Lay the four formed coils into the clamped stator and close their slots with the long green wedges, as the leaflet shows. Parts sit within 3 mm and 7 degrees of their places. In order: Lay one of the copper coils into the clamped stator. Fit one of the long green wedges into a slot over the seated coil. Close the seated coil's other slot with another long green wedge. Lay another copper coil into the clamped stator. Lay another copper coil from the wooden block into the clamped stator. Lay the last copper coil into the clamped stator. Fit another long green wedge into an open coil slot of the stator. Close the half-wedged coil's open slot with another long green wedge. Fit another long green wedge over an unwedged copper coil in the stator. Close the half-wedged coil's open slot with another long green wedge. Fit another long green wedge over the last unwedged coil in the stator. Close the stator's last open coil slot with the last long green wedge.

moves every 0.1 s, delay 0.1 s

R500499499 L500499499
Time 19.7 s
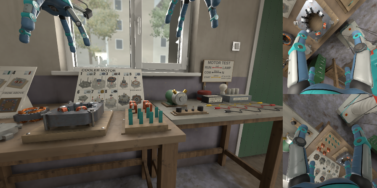C509 R539460319500600499401500484126t500427623i572500623m500572623r428500623e597422278 L448476312500600500599500516126t500573623i573500623m500427623r427500623e398435260 E492508

E490506
E464519
E431537
E405551
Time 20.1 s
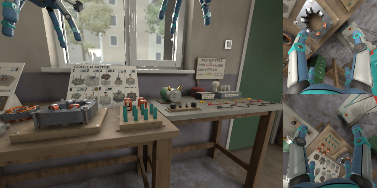C512 R526459322501600499404500472126t500427623i572500623m500572623r428500623e589420289 L437475304500600499596500528126t500573623i573500623m500427623r427500623e394433246 E484512

E395557
E407550
E437534
R501498499
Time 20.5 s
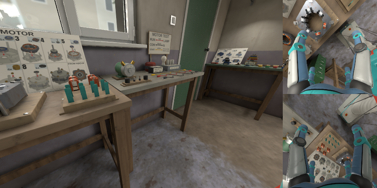C524 R488453324501600500421500439126t500427623i572500623m500572623r428500623e558415316 L412469274500600499579500561126t500573623i573500623m500427623r427500623e393427205 E463524

hold
hold
hold
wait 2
L501498499
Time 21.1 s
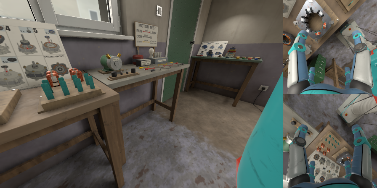C526 R481452322501600500426500433126t500427623i572500623m500572623r428500623e551414320 L408468267500600499574500567126t500573623i573500623m500427623r427500623e395426197 E459526

R501496499 L501495499
R501490499e500496503 L501489499e497500502
R501483498e499491505 L501483499e495497503
R501478499e499486504 L501479499e496491503
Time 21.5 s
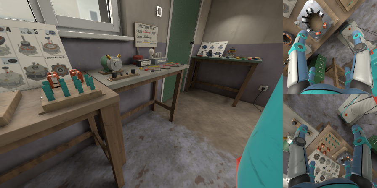C526 R481451322501600500426500433126t500427623i572500623m500572623r428500623e551415320 L408467267500600499574500567126t500573623i573500623m500427623r427500623e394428197 E459526

R501474499e498484502 L501474499e498488503
R501473499e498483501 L501473499e500486503
R500477499e499483500 L500477499e500485502
R500479499e499483501 L501479500e500485501
